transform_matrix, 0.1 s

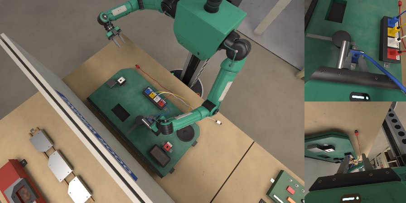R 389 -455 207, -2 75 -67, -100 -1 2, 42. L 631 130 108, 1 -59 -81, -100 -2 1, 21. Base. Camera 788 293 1145, -23 -24 -94, -71 71 0
right matrix: -0.004 -1.000 -0.021 0.389 -0.666 -0.013 0.746 -0.455 -0.746 0.017 -0.666 0.207; gripper: 0.042
left matrix: 0.020 -1.000 0.008 0.631 -0.809 -0.021 -0.588 0.130 0.588 0.006 -0.809 0.108; gripper: 0.021
base: 0.000 0.000 0.000

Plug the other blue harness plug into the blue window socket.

right matrix: -0.005 -1.000 -0.021 0.389 -0.666 -0.013 0.746 -0.455 -0.746 0.018 -0.665 0.207
left matrix: 0.020 -1.000 0.007 0.630 -0.814 -0.021 -0.580 0.129 0.580 0.006 -0.815 0.097; gripper: 0.000
